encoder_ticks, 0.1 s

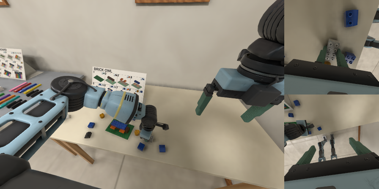R joints 122 39 -63 116 -71 115 -97, 397 -171 359, 0 0 -100, 0 -100 0, 110. L joints 113 14 -115 95 85 -64 -19, 454 34 17, 0 -1 -100, -98 20 0, 30. Torso joints 415. Base. Camera 193 16 570, 74 15 -65, 19 -98 0
3431,2489,1332,3370,1241,3356,941,110,3336,2206,738,3129,3012,1316,1837,30,415,0,0,2048

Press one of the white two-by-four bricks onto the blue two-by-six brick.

3431,2489,1332,3370,1241,3356,942,110,3346,2210,745,3139,3019,1307,1838,21,415,0,0,2048
